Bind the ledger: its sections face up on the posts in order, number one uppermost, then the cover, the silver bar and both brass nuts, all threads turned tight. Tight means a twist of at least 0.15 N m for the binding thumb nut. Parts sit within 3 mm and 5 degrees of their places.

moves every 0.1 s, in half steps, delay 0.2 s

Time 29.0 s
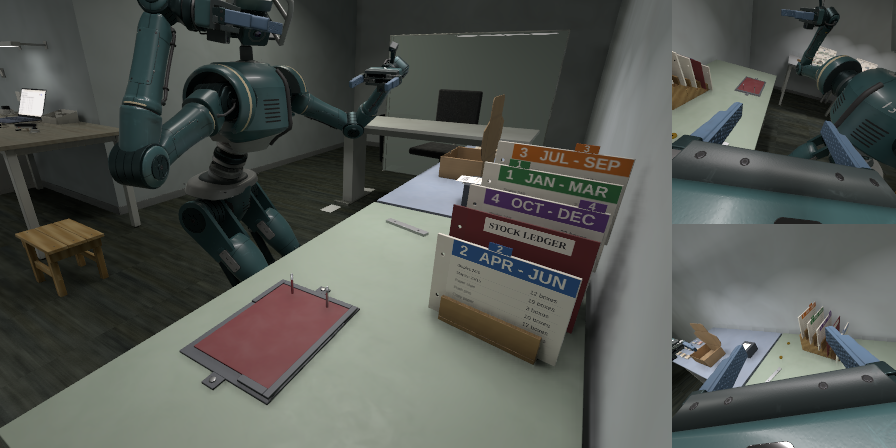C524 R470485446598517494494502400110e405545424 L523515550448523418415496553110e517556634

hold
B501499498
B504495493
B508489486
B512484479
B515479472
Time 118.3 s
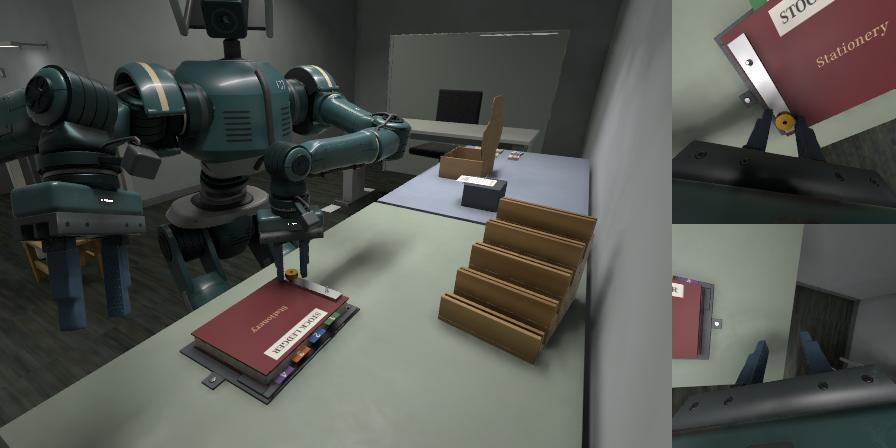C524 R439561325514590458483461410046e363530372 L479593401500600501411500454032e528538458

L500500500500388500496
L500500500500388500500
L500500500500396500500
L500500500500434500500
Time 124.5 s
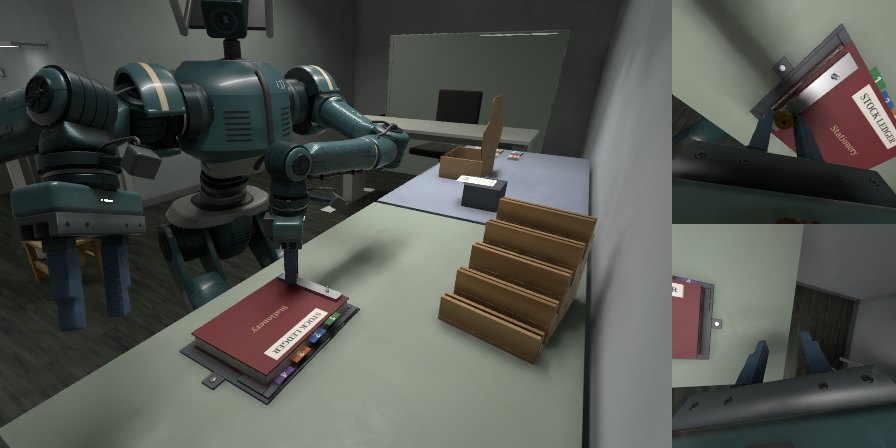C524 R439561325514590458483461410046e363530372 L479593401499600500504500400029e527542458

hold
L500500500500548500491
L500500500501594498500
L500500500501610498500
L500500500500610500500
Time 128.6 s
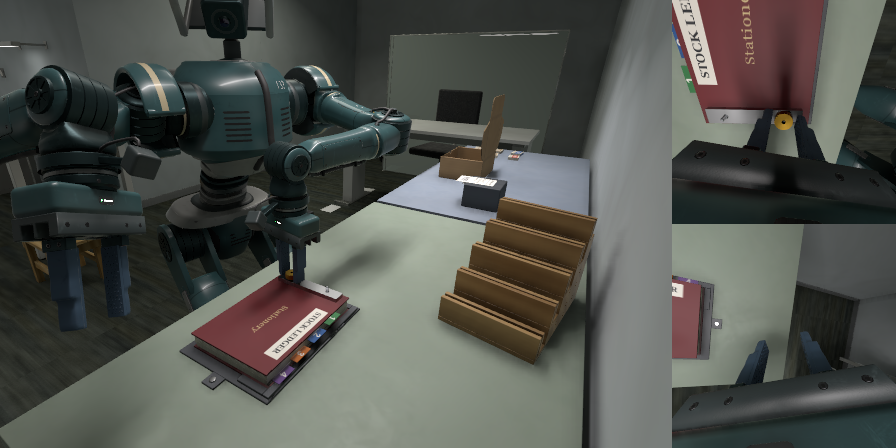C524 R439561325514590458483461410046e363530372 L479593401500600501422499562032e528534457

L500500500500390500500
L500500500500388500500
L500500500500388500500
L500500500500388500500
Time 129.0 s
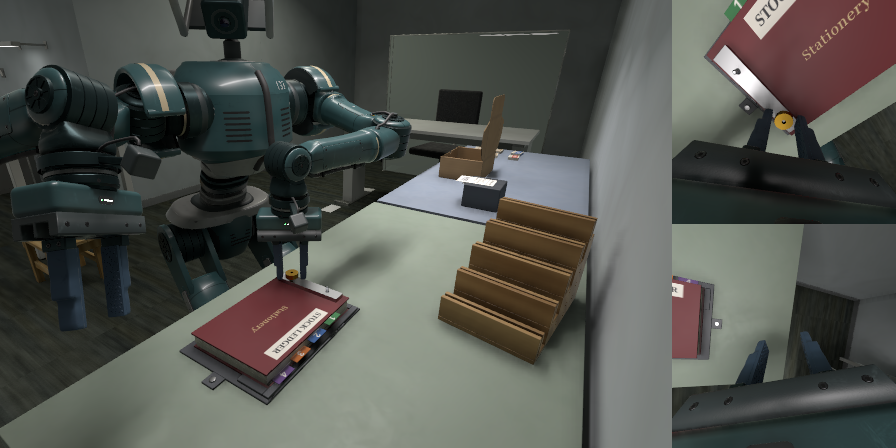C524 R439561325514590458483461410046e363530372 L479593401499600501401500484032e528537457

L500500500500388500500
L500500500500390500497
L500500500500390500500
L500500500500396500500e495520503
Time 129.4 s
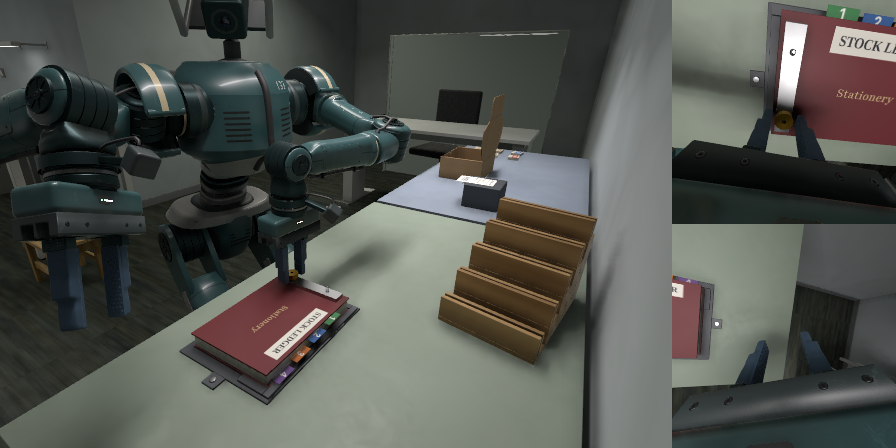C524 R439561325514590458483461410046e363530372 L479593401500600500455500411029e528540458

L498500499500434500500
hold
hold
L502500501500500500500
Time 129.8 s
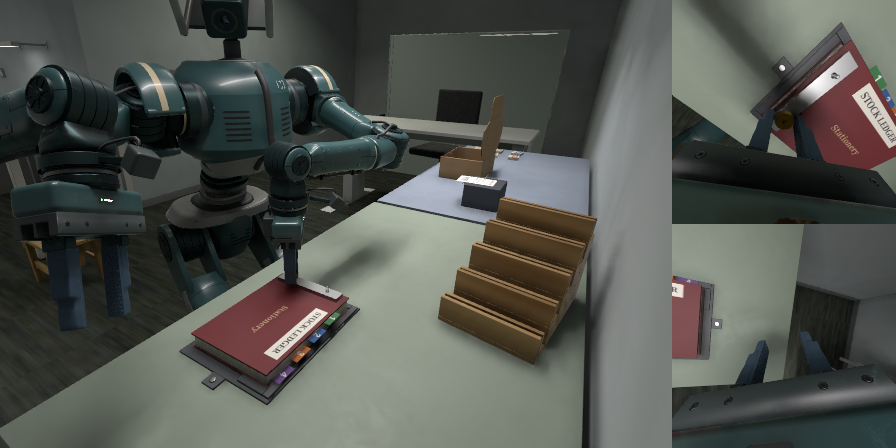C524 R439561325514590458483461410046e363530372 L479593401500600500503500400029e527542458

hold
L500500500500508500491
L498500499500546500500
L500500500500588500500
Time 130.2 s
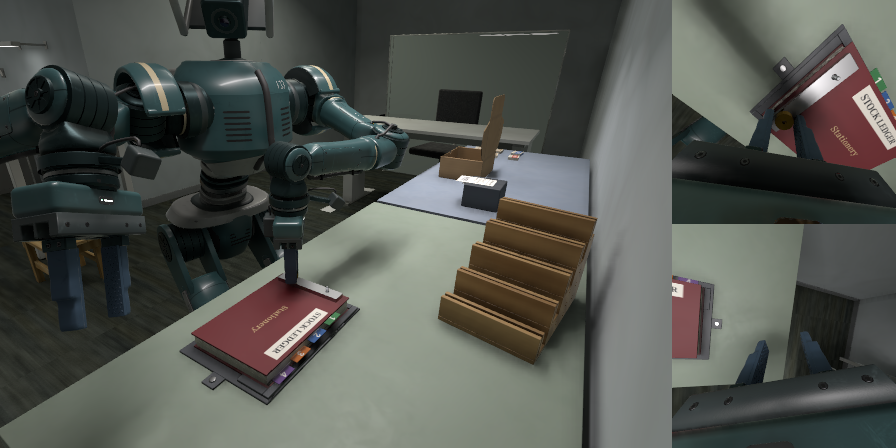C524 R439561325514590458483461410046e363530372 L479593401500600500503500400029e527543458

L500500500500608500500
L500500500500612500500
L500500500500612500500
L500500500500612500500
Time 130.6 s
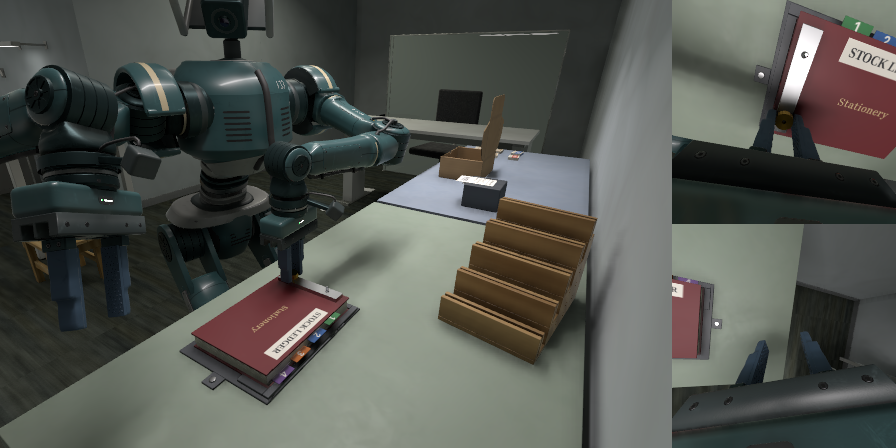C524 R439561325514590458483461410046e363530372 L479593401499600500434500425023e528539458

L500500500500612500500
L500500500500610500500
L500500500500610500500
L500500500500612500500
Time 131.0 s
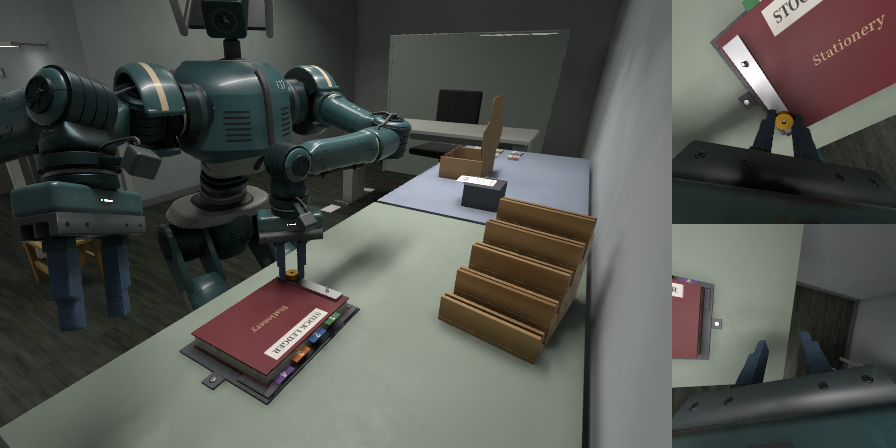C524 R439561325514590458483461410046e363530372 L479593401499600501401499489023e528537458

L500500500500612500500
L500500500500612500500
L500500500500612500500
L500500500500612500500
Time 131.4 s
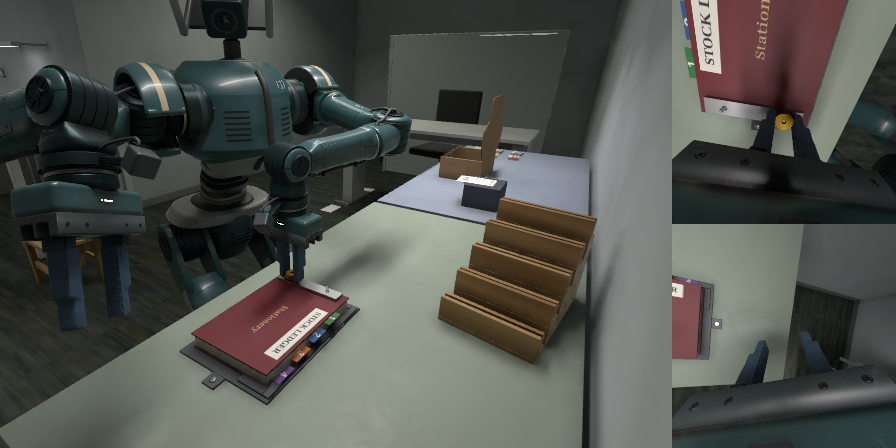C524 R439561325514590458483461410046e363530372 L479593401500600501425499566023e528534457

L500500500500610500500
L500500500500610500500
L500500500500612500500
L500500500500612500500
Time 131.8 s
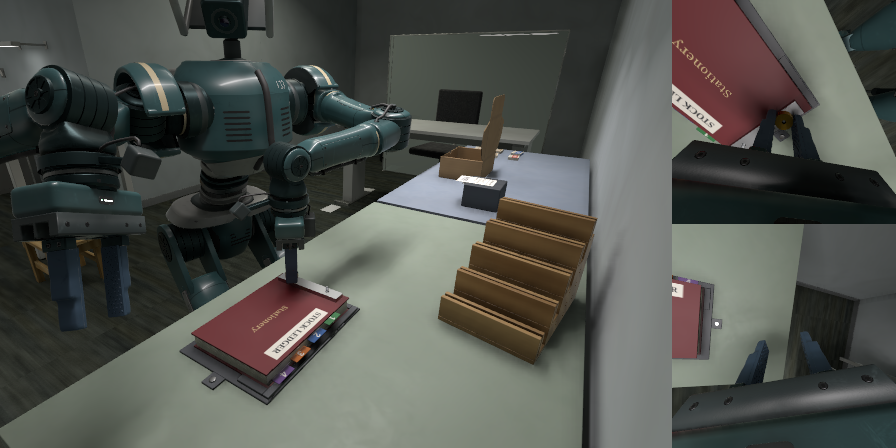C524 R439561325514590458483461410046e363530372 L479593401500600501498499600023e528532457

L500500500500612500500
L500500500500612500500
L500500500500612500500
L500500500500612500500
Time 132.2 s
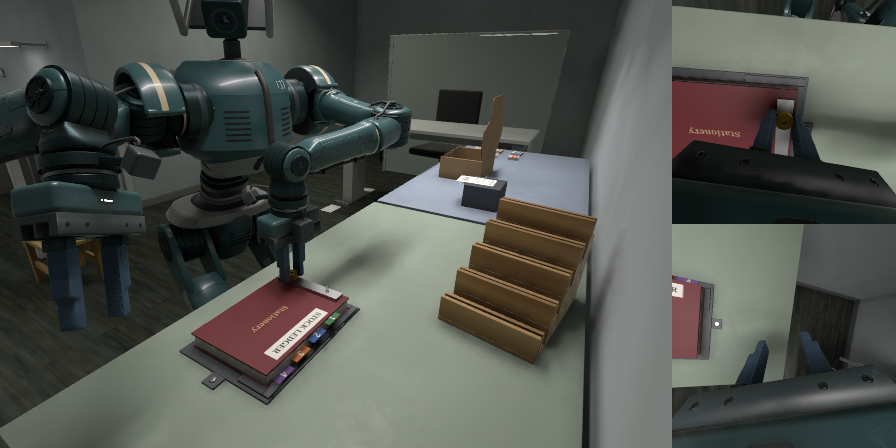C524 R439561325514590458483461410046e363530372 L479593401500600501573500568023e528531457

L500500500500612500500
L500500500500596500500
L500500500500518500500
L500500500500436500510e501510502
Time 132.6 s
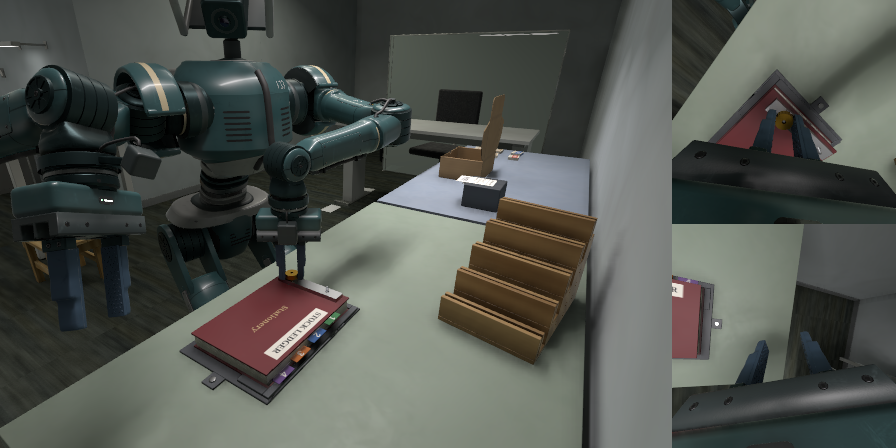C524 R439561325514590458483461410046e363530372 L479593401500600500599500485023e528529456

L500500500500396500509
L500500500500388500500
L500500500500388500500
L500500500500388500500
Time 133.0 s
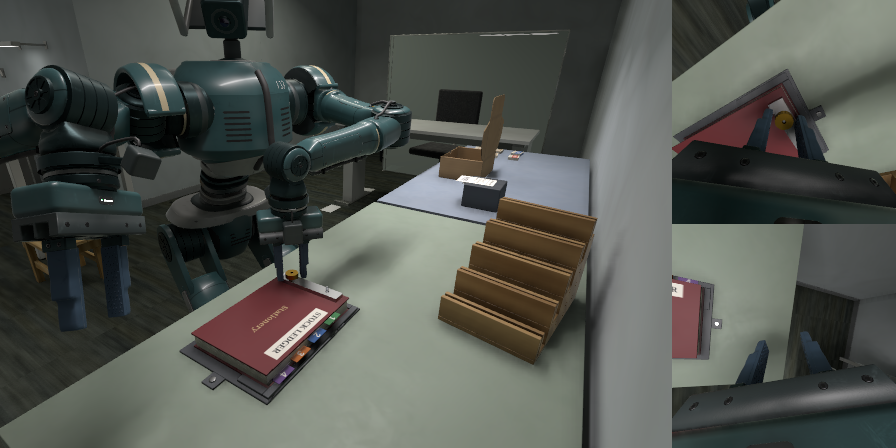C524 R439561325514590458483461410046e363530372 L479593401500600500593500537032e528531457

L500500500500388500500
L500500500499390502500
L500500500500390500500
L500500500500388500500
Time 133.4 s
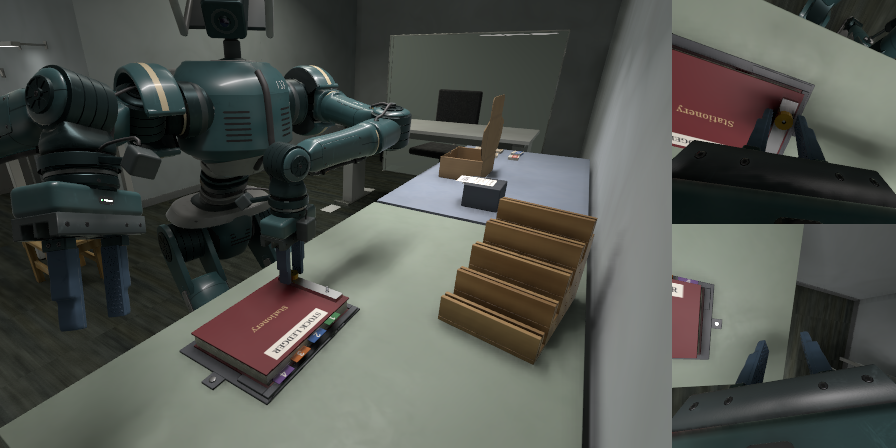C524 R439561325514590458483461410046e363530372 L479593401500600501525499597032e528532457

L500500500500388500500
L502500501500388500500
L500500500500388500500
L498500499500390500500
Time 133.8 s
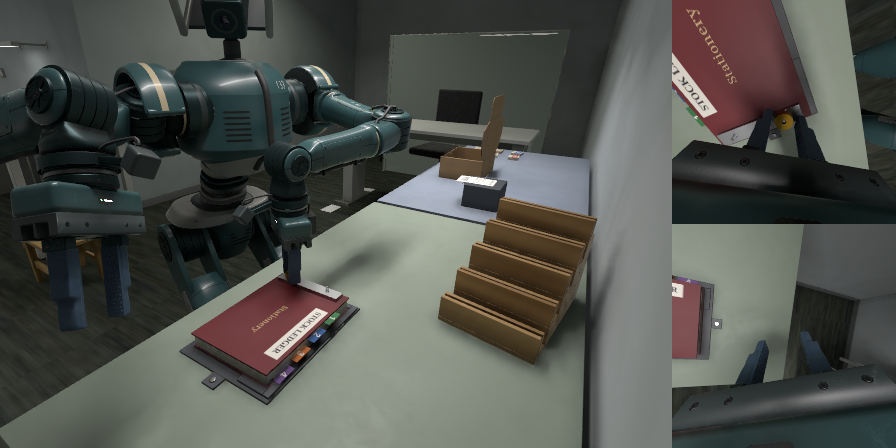C524 R439561325514590458483461410046e363530372 L479593401500600501445499583032e528533457

L500500500500390500500e498518501
L500500500500388500500
L500500500500388500500
L500500500501388498500
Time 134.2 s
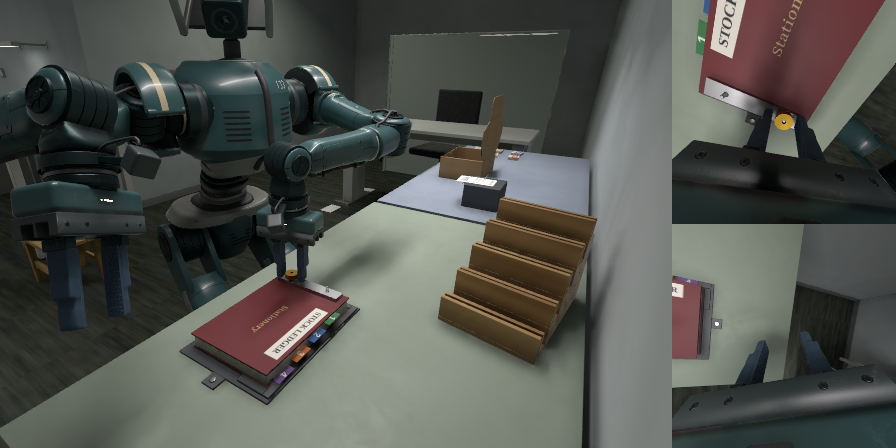C524 R439561325514590458483461410046e363530372 L479593401499600501403499525032e528535457

L500500500501390498500
L500500500500390500500
L500500500500388500500
L500500500500388500497
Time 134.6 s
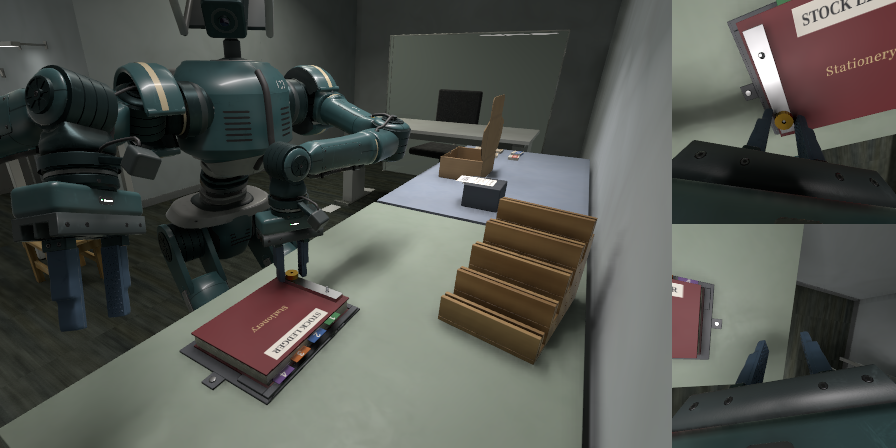C524 R439561325514590458483461410046e363530372 L479593401500600501416500445032e527538457

L500500500500388500500
L500500500500396500500
L500500500500436500500
L500500500500478500500
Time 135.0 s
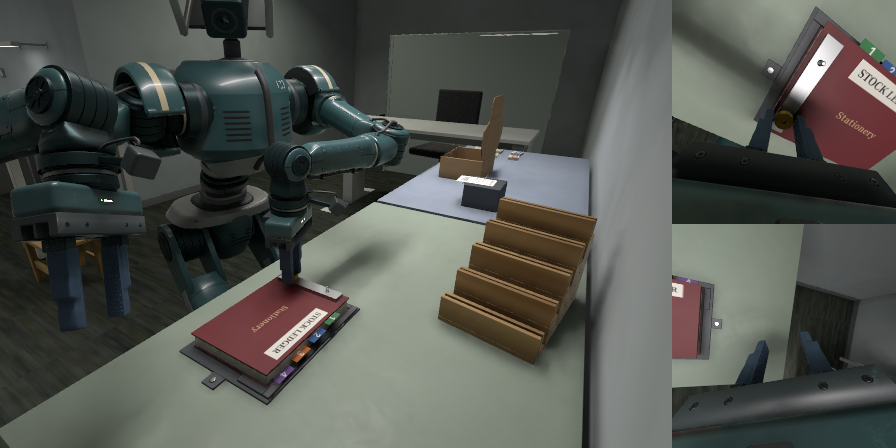C524 R439561325514590458483461410046e363530372 L479593401500600501484500401029e527541458

L500500500500496500500
hold
hold
L500500500500548500491
L500500500500594500500
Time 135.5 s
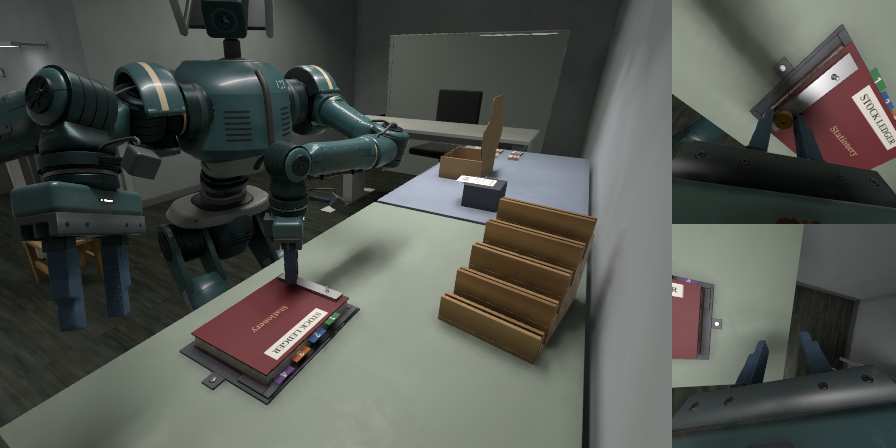C524 R439561325514590458483461410046e363530372 L479593401500600501504501400029e527542458

L500500500500610500500
L500500500500610500500
L500500500500612500500
L500500500500612500500
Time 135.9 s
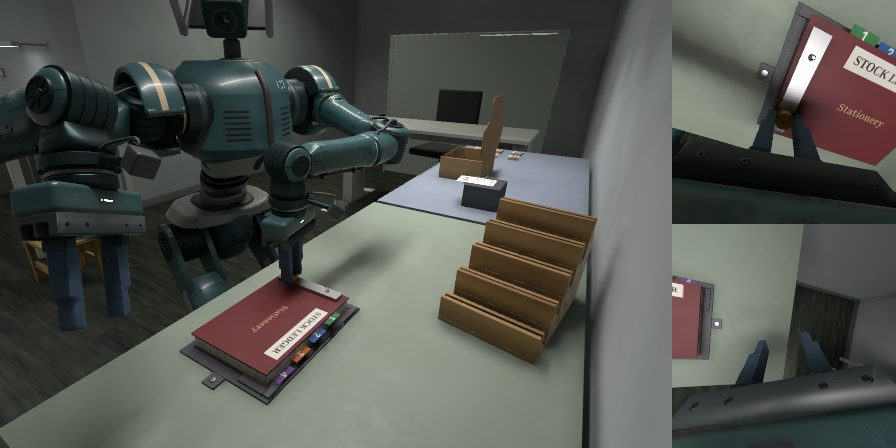C524 R439561325514590458483461410046e363530372 L479593401500600501442500418023e527539458

L500500500500612500500
L500500500500612500500
L500500500500612500500
L500500500500610500500
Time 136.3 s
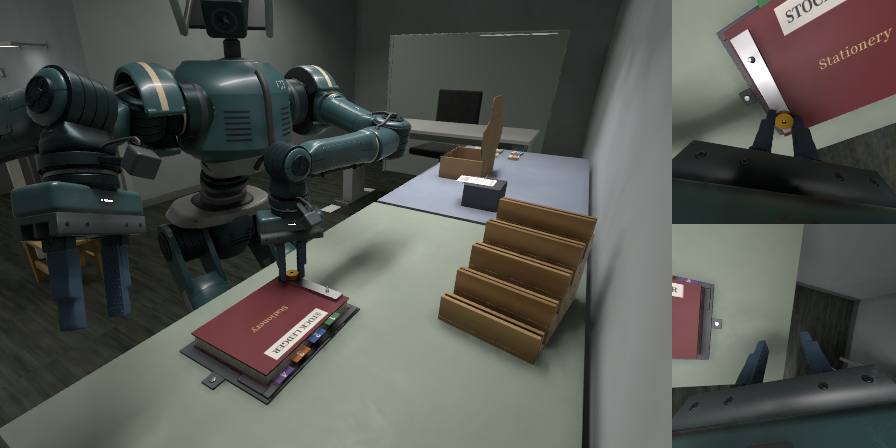C524 R439561325514590458483461410046e363530372 L479593401500600501401500489023e528536457

L500500500500610500500
L500500500500612500500
L500500500500612500500
L500500500500612500500
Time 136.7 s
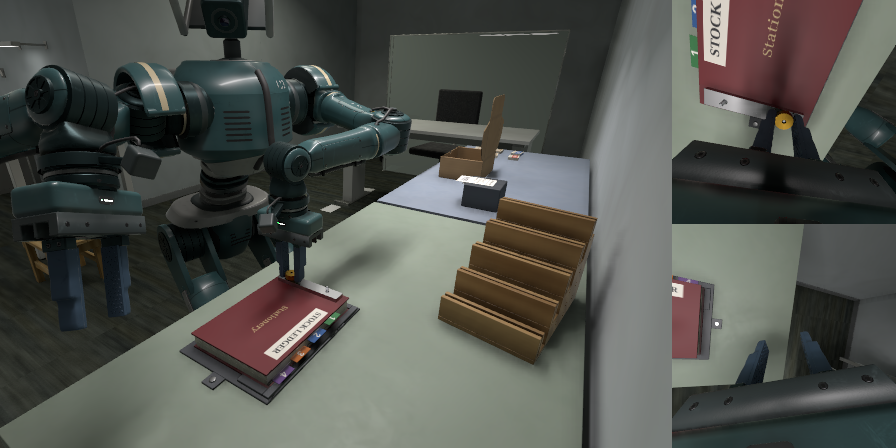C524 R439561325514590458483461410046e363530372 L479593401500600501418500557023e528534457

L500500500500612500500
L500500500500612500500
L500500500500612500500
L500500500500610500500
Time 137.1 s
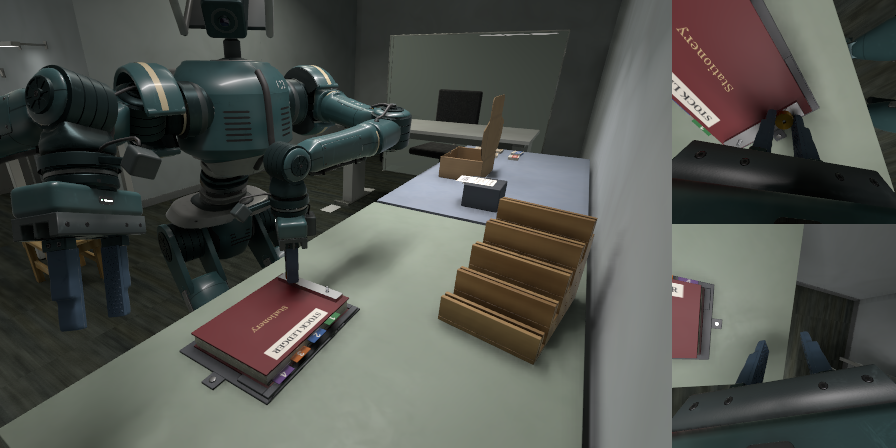C524 R439561325514590458483461410046e363530372 L479593401500600500488500599023e528532457

L500500500500610500500e500502500
L500500500502612501500
L500500500502612501500
L500500500500612500500
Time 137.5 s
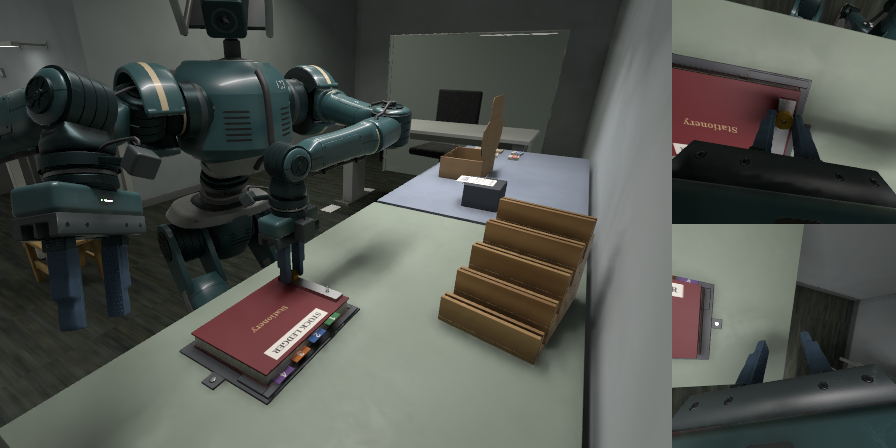C524 R439561325514590458483461410046e363530372 L479593401500600500566500575023e528531457

L500500500500612500500
L500500500500596500500
L500500500500518500500
L500500500500436500510
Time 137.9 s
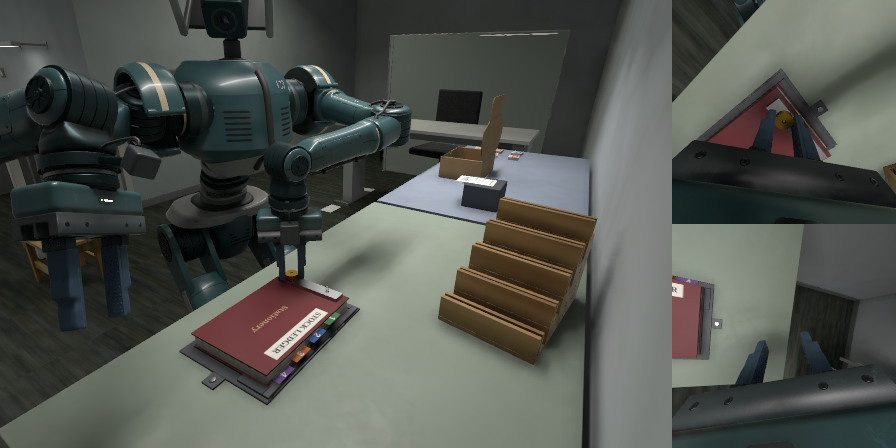C524 R439561325514590458483461410046e363530372 L479593401500600501600500501023e528530457

L500500500500396500509
L500500500500388500500
L500500500500388500500
L500500500500388500500
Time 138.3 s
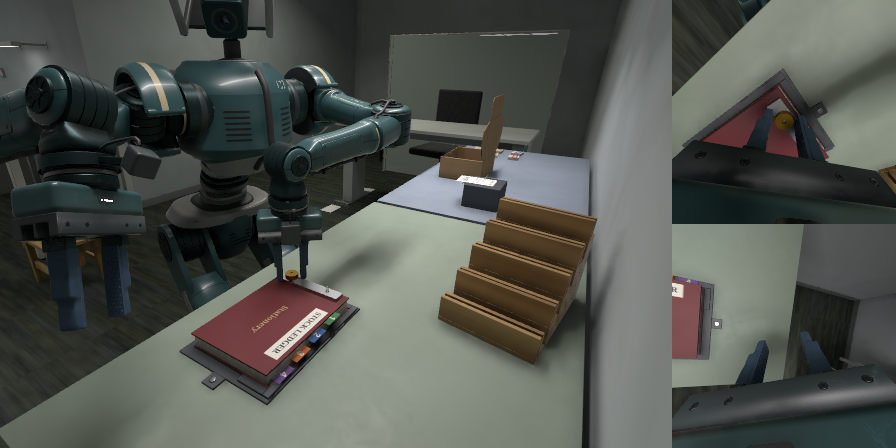C524 R439561325514590458483461410046e363530372 L479593401500600501593500537032e528530457

L500500500500388500500
L500500500500390500500
L500500500500390500500
L500500500500388500500e503514505
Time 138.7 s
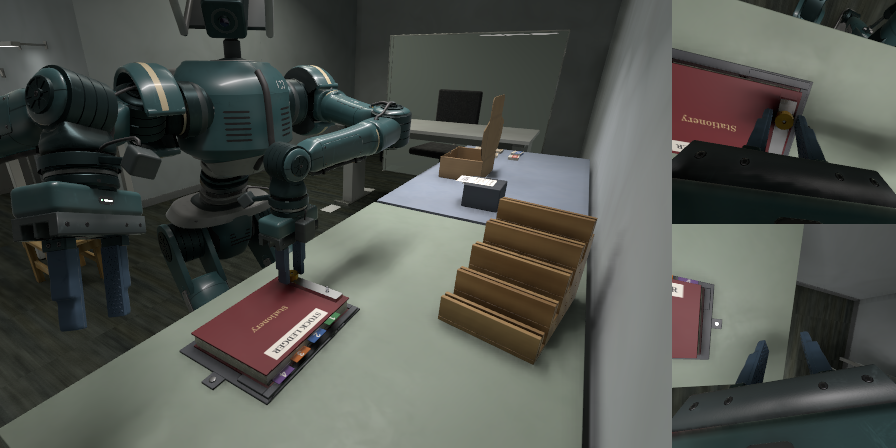C524 R439561325514590458483461410046e363530372 L479593401500600501535499594032e528532457

L500500500500388500500
L500500500500388500500
L500500500500390500500
L500500500500390500500
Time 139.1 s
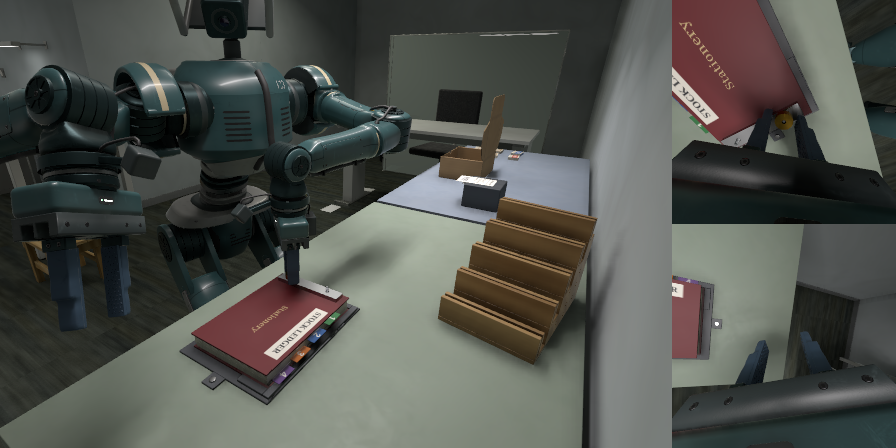C524 R439561325514590458483461410046e363530372 L479594401499600501463499593032e528534457

L500500500500388500500
L500500500501388498500
L500500500501388498500
L500500500500388500496
